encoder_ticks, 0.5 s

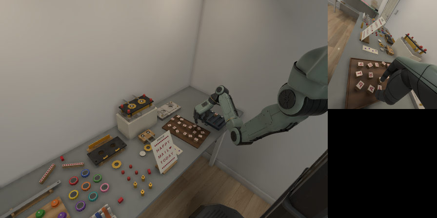R joints 32 20 88 39 -108 -84, 551 -151 91, 0 0 -100, 42 91 0, 15, tips 19 32 149, 21 80 150, 8 52 89, -13 48 79. Torso joints 754. Base. Camera 3 678 931, 59 -52 -62, -62 -78 5
2409,2279,3047,2491,817,1090,15,19,32,149,21,80,150,8,52,89,-13,48,79,754,0,0,2048

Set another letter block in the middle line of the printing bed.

2410,2255,2983,2477,884,1034,12,19,34,149,20,78,150,7,52,90,-13,48,80,755,0,0,2048
